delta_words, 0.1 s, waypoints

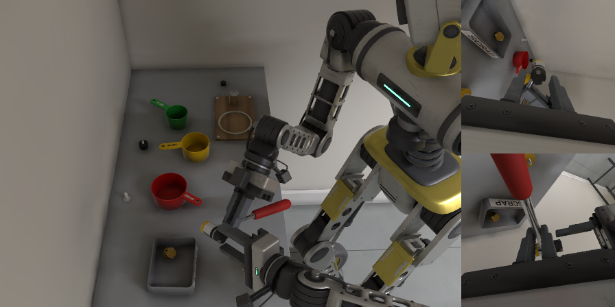R 3 842 580, -40 64 -66, 69 -26 -68, 11. L -8 812 518, -69 26 68, -4 -95 32, 40. Base. Camera 991, 0 73 68, 100 0 0

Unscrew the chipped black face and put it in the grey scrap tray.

R up 1 tipaway 0 close 11 L left 5 down 2 away 5 ccw 1 tipright 1 B500500500
